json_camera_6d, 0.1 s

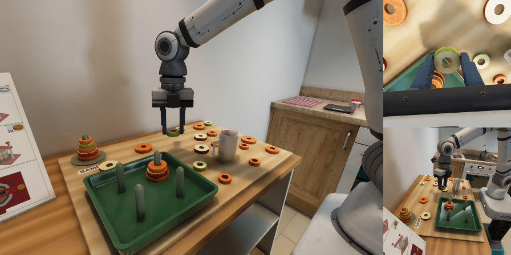R -55 7 538, -3 94 34, 99 -2 13, 39. Base. Camera 306, 4 -94 -34
{"arm": {"position": [-0.055, 0.007, 0.538], "rotation": [-0.131, -0.344, 0.930, 0.991, -0.017, 0.134], "gripper": 0.039}, "base": [0.000, 0.000, 0.000]}

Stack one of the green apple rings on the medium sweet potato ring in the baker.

{"arm": {"position": [-0.071, 0.019, 0.486], "rotation": [-0.131, -0.340, 0.931, 0.991, -0.015, 0.134], "gripper": 0.038}, "base": [0.000, 0.000, 0.000]}
